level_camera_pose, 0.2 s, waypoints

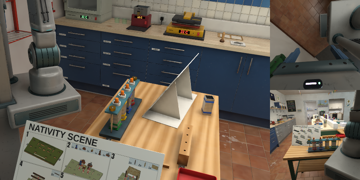R -631 321 1272, 0 100 0, 57 0 -82, 110. Base. Camera 714, 3 45 89, 100 -8 0
R342580568500600500557500418110 B500500500

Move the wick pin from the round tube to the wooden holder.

R346582572500600500555500416070
